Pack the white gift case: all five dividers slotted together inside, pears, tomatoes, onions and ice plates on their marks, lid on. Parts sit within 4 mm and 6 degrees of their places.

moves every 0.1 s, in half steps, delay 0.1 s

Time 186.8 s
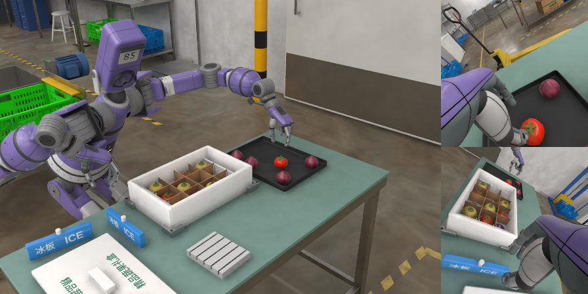C527 R407667528500600501591500542032t515523624i521570626m504570626r487570622e329659536 L552697642496599491426503567029t515483624i515423625m506457574r490460566e485650716

L503536503
L500520500
hold
L500500500
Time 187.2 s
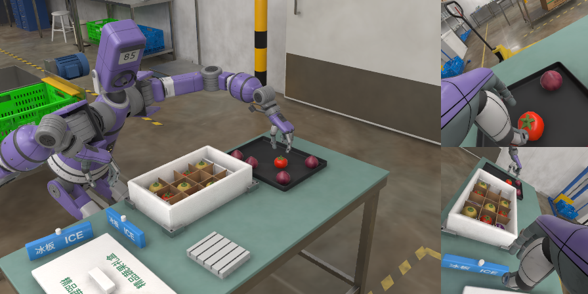C527 R407667528500600501591500542032t515523624i521570626m504570626r487570622e329659536 L553704643496599490424503565029t515483624i515423625m506457574r490460566e485654716

hold
L499504498t500503500i500498500
L498518494t500505500i500496500e502498495
L497532492i500496500
L500542494
L499548496
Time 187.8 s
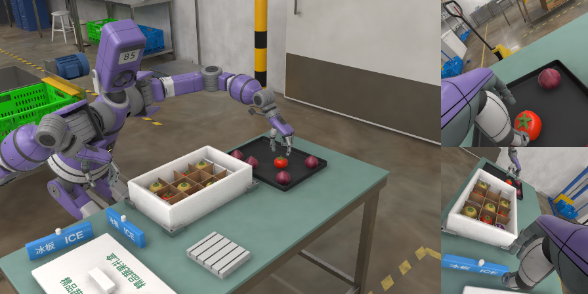C527 R407667528500600501591500542032t515523624i521570626m504570626r487570622e329659536 L553707641496599490424503565035t515487624i515419625m506456574r490460566e485654716

L499540498
L500528500
L501514502
hold
